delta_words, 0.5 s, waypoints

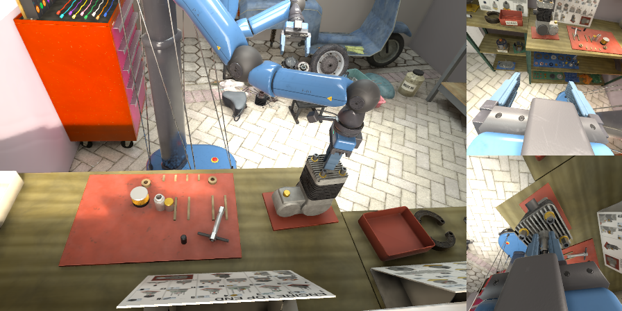R 323 568 534, 0 100 0, -20 0 -98, 20. L 300 525 1114, -3 54 -84, -100 0 4, 94. Base. Camera 803, 6 72 69, 100 -8 0

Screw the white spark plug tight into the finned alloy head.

R down 1 near 1 cw 61 close 20 L right 0 B500500500
